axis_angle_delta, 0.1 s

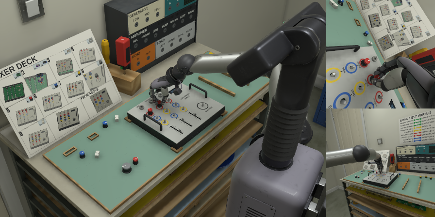R 559 -340 76, 1 -1 -100, 98 19 0, 8, tips 13 28 104, 19 47 105, 4 49 105, -8 37 46. Base. Camera -58 597 970, 42 -65 -64, -84 -54 0

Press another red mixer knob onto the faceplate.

position: 0.0 0.0 -0.5; rotation: -0.70 -0.45 0.55 0.2; gripper: 0.0; thumb: -0.1 1.3 -0.4; index: -0.1 -0.5 -0.2; middle: 0.0 -0.8 -0.4; ring: 0.0 0.0 0.0
base: 0.0 0.0 0.0
